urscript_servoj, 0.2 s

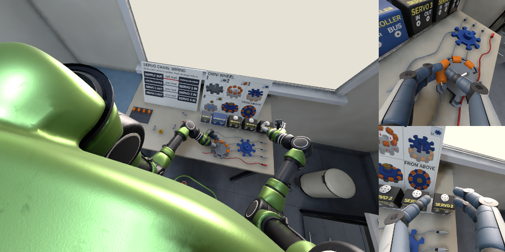R joints 9 7 91 51 -80 26, 658 -177 197, 82 21 -53, 41 -87 28, 43, tips 0 -30 145, 12 29 147, -12 29 147. L joints 2 -7 80 67 -85 18, 462 50 50, 53 -56 -64, -63 -76 15, 8, tips 0 14 145, 12 -6 144, -12 -17 147. Torso joints 754. Base. Camera 86 32 939, 38 23 -90, 52 -85 0
servoj([0.1531, 0.1208, 1.5848, 0.8920, -1.4033, 0.4512]) # right
rq_move(169) # right
set_thumb([0.000, -0.030, 0.145]) # right
set_index([0.012, 0.029, 0.147]) # right
set_middle([-0.012, 0.029, 0.147]) # right
servoj([0.0276, -0.1249, 1.3972, 1.1770, -1.4789, 0.3215]) # left
rq_move(239) # left
set_thumb([0.000, 0.014, 0.145]) # left
set_index([0.012, -0.006, 0.144]) # left
set_middle([-0.012, -0.017, 0.147]) # left
set_torso([0.754])
set_base([0.000, 0.000, 0.0000])

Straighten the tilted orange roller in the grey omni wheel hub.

servoj([0.0191, -0.1364, 1.3876, 1.1904, -1.4331, 0.3185]) # left
rq_move(255) # left
set_thumb([0.000, 0.007, 0.143]) # left
set_middle([-0.012, -0.006, 0.143]) # left
set_base([0.000, 0.000, -0.0001])
